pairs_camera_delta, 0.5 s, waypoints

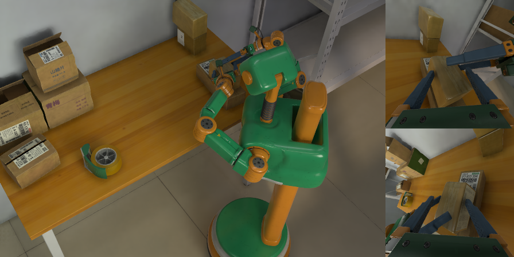R 152 -276 1952, -80 34 50, 53 -3 85, 80. L 134 -247 1940, 6 -45 89, 92 -32 -23, 80. Camera 1513, 3 -63 -78

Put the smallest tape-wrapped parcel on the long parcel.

R: position x=+16 y=-10 z=+2 rotation rx=-0.9 ry=-1.1 rz=+0.3 | L: position x=-11 y=+9 z=-11 rotation rx=+0.1 ry=+2.1 rz=+0.2
